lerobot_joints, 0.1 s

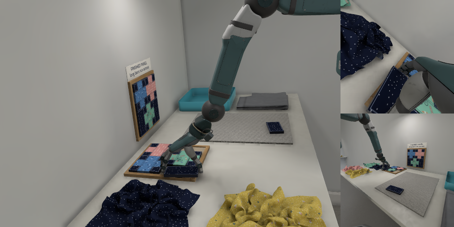R joints 7 72 88 -19 9, 671 -57 23, 5 9 -99, 97 -25 2, 96, tips 15 -19 119, 21 111 122, 4 111 123. Torso joints 796. Base. Camera 685 837 518, 0 -95 -30, -99 3 -10
{"j1.pos": 7.2, "j2.pos": 72.4, "j3.pos": 87.5, "j4.pos": -18.6, "j5.pos": 9.1, "grip.pos": 100, "thumb_x.pos": 15.3, "thumb_y.pos": -19.2, "thumb_z.pos": 118.9, "index_x.pos": 21.3, "index_y.pos": 110.5, "index_z.pos": 121.6, "middle_x.pos": 4.5, "middle_y.pos": 110.7, "middle_z.pos": 123.2, "t1.pos": 795.8, "forward.pos": 0.0, "left.pos": 0.0, "turn_left.pos": 0.0}

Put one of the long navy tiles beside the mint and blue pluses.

{"j1.pos": 7.5, "j2.pos": 72.4, "j3.pos": 88.2, "j4.pos": -19.8, "j5.pos": 12.3, "grip.pos": 100, "thumb_x.pos": 14.6, "thumb_y.pos": -18.4, "thumb_z.pos": 119.1, "index_x.pos": 21.3, "index_y.pos": 110.4, "index_z.pos": 122.8, "middle_x.pos": 4.5, "middle_y.pos": 109.4, "middle_z.pos": 123.3, "t1.pos": 795.8, "forward.pos": 0.0, "left.pos": 0.0, "turn_left.pos": 0.0}
